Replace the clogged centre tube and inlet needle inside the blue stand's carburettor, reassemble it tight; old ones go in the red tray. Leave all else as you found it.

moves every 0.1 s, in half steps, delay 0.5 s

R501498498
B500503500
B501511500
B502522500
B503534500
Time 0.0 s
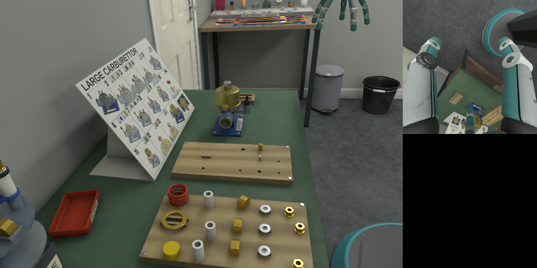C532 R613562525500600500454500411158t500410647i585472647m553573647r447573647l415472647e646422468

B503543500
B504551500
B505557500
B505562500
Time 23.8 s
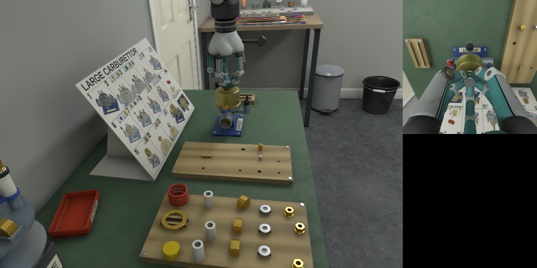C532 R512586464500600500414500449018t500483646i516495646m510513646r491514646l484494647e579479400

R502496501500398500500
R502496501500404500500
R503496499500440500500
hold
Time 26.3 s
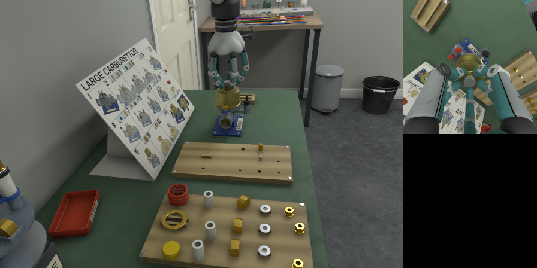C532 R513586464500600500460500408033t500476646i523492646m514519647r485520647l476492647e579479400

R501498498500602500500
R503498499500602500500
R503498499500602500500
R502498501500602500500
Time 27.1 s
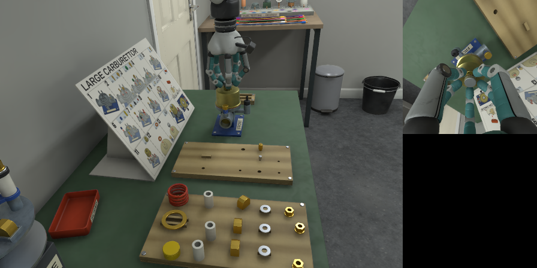C532 R513586464501600500408501539033t500476646i523492646m514519647r485520647l476492647e579479400

R501498498500604500500
R503498499499602502500
R503498499500602500500
R503498499500602500500
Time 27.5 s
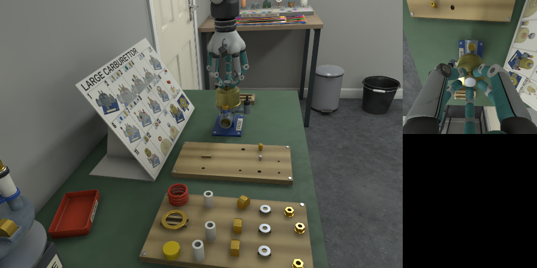C532 R513586464501600500462501592033t500476646i523492646m514519647r485520647l476492647e579480401

R501498498500602500500
R503498499500602500500
R503498499502602501500
R503498499502602501500
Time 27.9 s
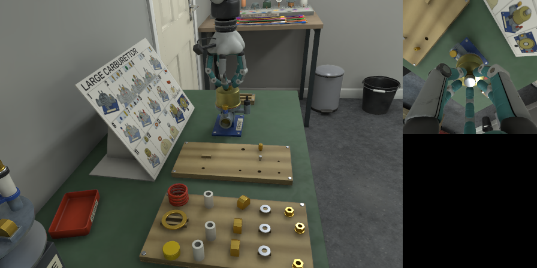C532 R513586464500600500539500592033t500476646i523492646m514519647r485520647l476492647e579479400

R501498498500602500500
R500498500500602500500
R502498501500596500500
R503498499500560500500
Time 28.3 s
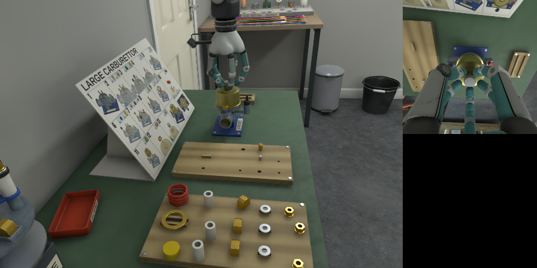C532 R513586464500600500592500539033t500476646i523492646m514519647r485520647l476492647e579479400

hold
hold
hold
R503498499500498500500t500503500i498501500m498497500r502497500l504502499
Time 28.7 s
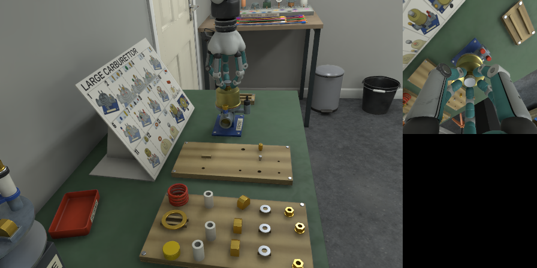C532 R513586464500600500593500463033t500476646i523492646m514519647r485520647l476492647e579479400

R503498499500496500500t500504500i496501500m497496500r503496500l505502499
R503498499500494500500t500504500m497496500r503496500l505502500
R501498498500492500500t500504500i496501500m497496500r503496500l504501500
R501498498500486500500t500504500i496502500m497496500r503496500l504501500
R503498499500476500500t500505500i496502500m497496500r503496500l505502500
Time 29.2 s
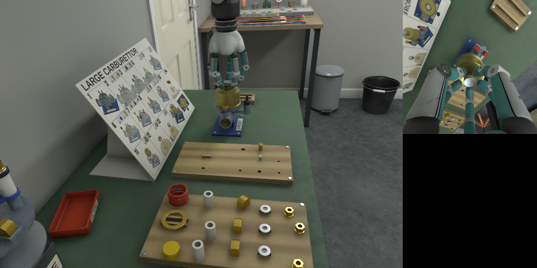C532 R513586464500600500585500448033t500476646i523492646m514519647r485520647l476492647e579479400

R503498499500458500500t500499500i496502501m500500499r501499500l501500500
R503500499500440500500t500505497i494501497m496493496r505494496l507502496
R503500499500420500500t500510494i488503492m492487491r509489491l513505491
R503498499499406502500t500514492i483505488m489483488r512485488l518507488
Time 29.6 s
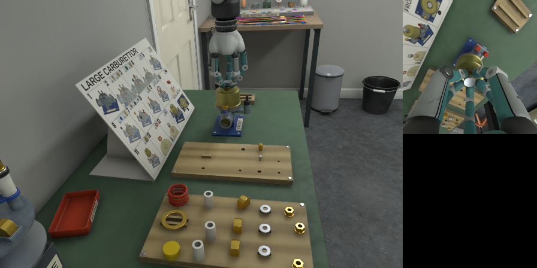C532 R513586464500600500587500451023t500480646i519493646m511515647r488516647l481494647e579479400

R502498501499398502500t500513493m489484489r511486489l517507489
R502496501500398500500l516507490
R503496499500398500500i484504490r511486490
R501496498500398500500
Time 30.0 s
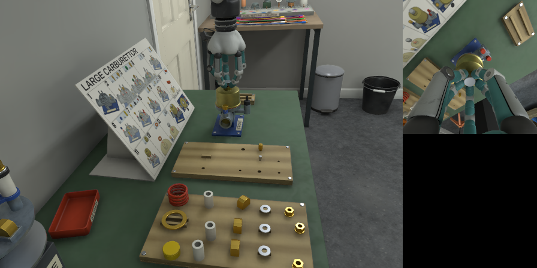C532 R513586464500600500598500480020t500481647i517495648m510514647r489514647l483494647e579479400

R501496498500398500500
R503496499500396500500
R503496499500396500500
R503494499500398500500
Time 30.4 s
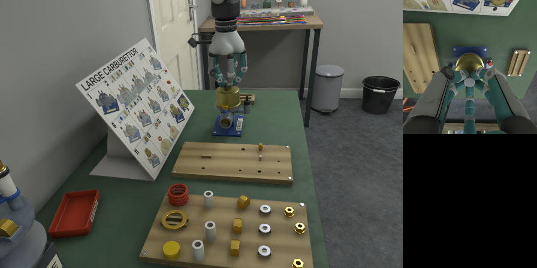C532 R513586464500600500585500552017t500482646i517495646m509513646r490513646l484494646e579479400

R503494499500398500500
R503494499500398500500
R504494498500398500500
R504494498500398500500
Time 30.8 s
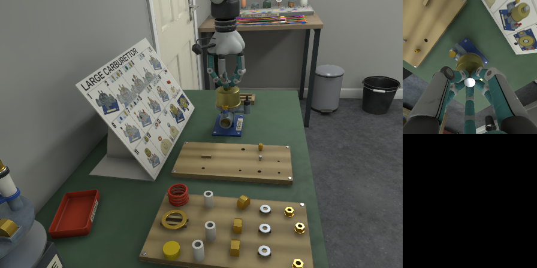C532 R513586464500600500524500597017t500482646i517495646m509513646r490513646l484494646e579479400

R503494499500396500500i483503490m490484489r511486490
R503494499498396499500
R503494499500398500500
R503494499500398500500
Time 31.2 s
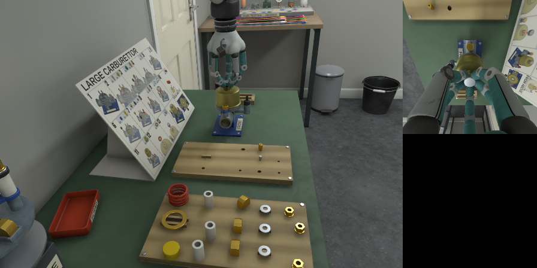C532 R512586464500600500448500586018t500482646i517495646m509513646r490513646l484494646e579479400

R504494500500398500500
R504494500500398500500
R504494500500398500500
R504494500500398500500
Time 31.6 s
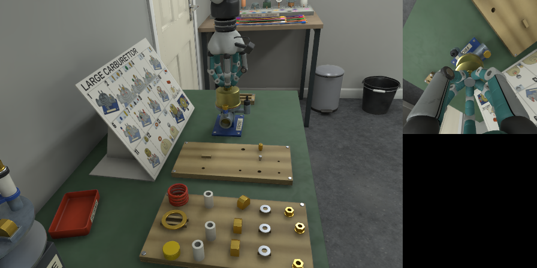C532 R512586464500600500403500524018t500482646i517495646m510513646r490513646l484495646e579479400

R504494500500398500500
R504492500500396500500
R503492499502396501500
R503492499502398501500
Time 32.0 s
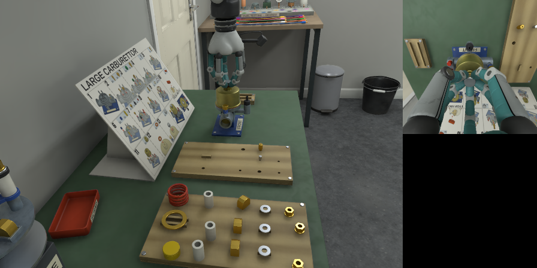C532 R512586464500600500414500449018t500483646i516495646m510513646r491513646l484495646e580479400

R504492500500398500500
R503492502500404500500
R502496501500440500500l516505490
hold
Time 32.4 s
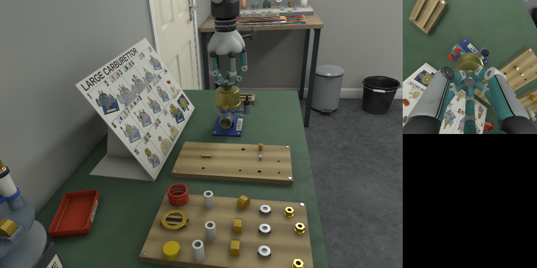C532 R512586464500600499475500403018t500482646i516495646m510513646r490513646l484495646e580479400

hold
R503500499
Rt500510495i487503493m492489493r507489493l512503494
R503502499t500503499i495501498m497496498r503496498l504501498
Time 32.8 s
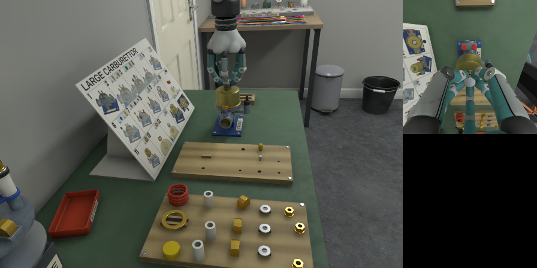C532 R513585464500600500549500413018t500482646i516494646m510513646r491513646l484495646e580479400

R503504499t500499500i501500500m500501500r500501500l499500500
hold
Rt500500499m501500499r500501499
R503500499t500499499i501500499m501500499l500500499
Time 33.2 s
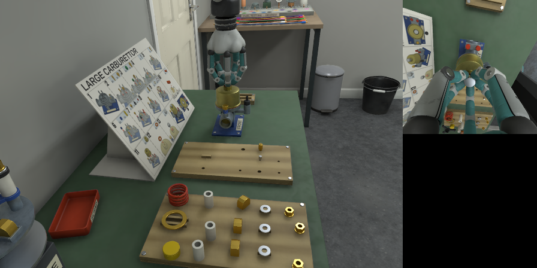C532 R513585464500600500556500417017t500482646i516494646m510513646r491513646l484495646e580479400

R503502499t500497500i503499500m502502500r499502500l498499500
R502504501502504501500t500493500i507497500m505507500r495507500l493498500
R502504501500512500500t500490500i510497500m506509500r493509500l489496500
R501502498500520500500t500489500i511497500m507510500r492510500l488496500
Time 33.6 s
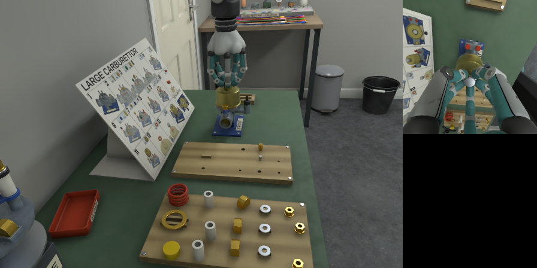C532 R513586464500600500556500417021t500481647i518494646m511515647r490515647l482494646e580479400

R501502498500524500500t500489501i512497501m507510501r492510501l489496501
R503502499500528500500t500489501i512496501m507510501r493509501l489496501
R503502499500530500500t500489500i512496500m507510500r493509500l489496500
R503502499500530500500t500489500i511496500m507510500r493509500l489496500
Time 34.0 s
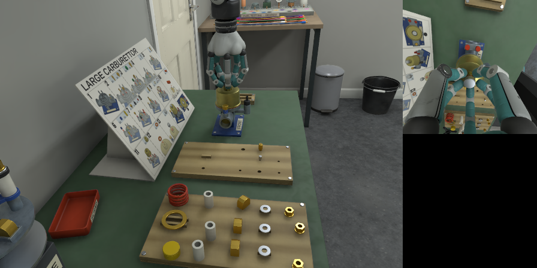C532 R513587464500600500554500416031t500475646i522492646m514518646r487519646l478493646e579479400

R501502498500528500500t500491500i509497500m506509500r494508500l490497500
R502502501502528501500r496506500
R502504501502528501500
R503512499500526500500
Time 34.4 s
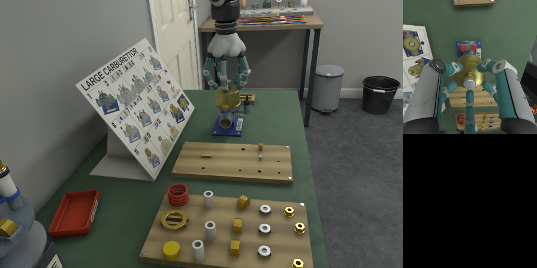C532 R513588464500600500536500407060t500461647i536488647m522530647r478530647l464488647e579480401

R501522498500524500500
R501524498500518500500
R503522499500512500500
R503516499
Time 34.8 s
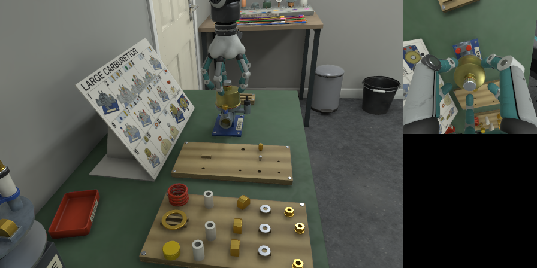C532 R513589464500600501515501401081t500451647i546485646m529539647r472539647l454485647e579480401

R503510499
hold
hold
hold
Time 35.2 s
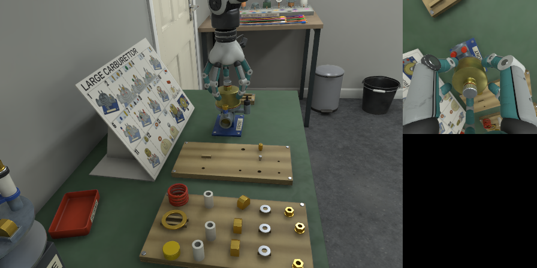C532 R513593464500600500499500400083t500451647i547485646m529540647r471540647l453485647e578482402

Rt500504500i497501500m498497500r502497500l503501500
Rt500505500i495502500m497496500r503496500l505501500
Rt500506500m497496500r503496500
Rt500506500i495502500m497495500r503495500l505502500
Rt500506500i495501500m497495500r503495500l505502500
Rt500501500i495501500m497495500r503495500l505502500
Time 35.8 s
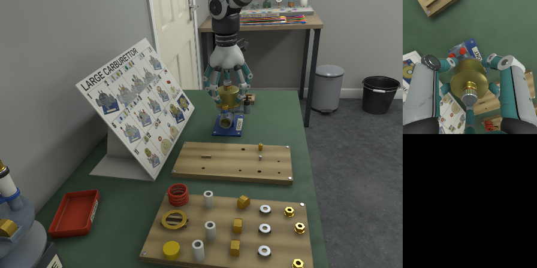C532 R513596464500600500498500400083t500451647i547485646m529540647r471540647l453485647e577483402

Rt500502499i499500499m498498499r501498499l502501499
Rt500508497i492503497m494492497r506492497l509503497
Rt500514496i484506495m489486494r510486494l516505495
Rt500517495i480507493m487482492r513482492l520507493
